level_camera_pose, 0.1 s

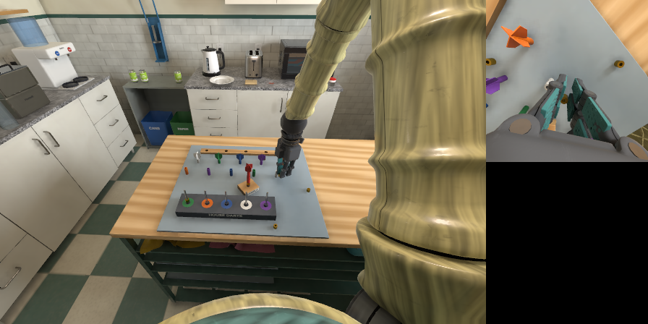R 170 566 591, 0 100 0, 40 0 -92, 13. Base. Head -23 41. Camera 635, 0 66 75, 100 0 0
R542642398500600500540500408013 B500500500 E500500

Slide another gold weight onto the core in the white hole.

R532635389500600500552500415000
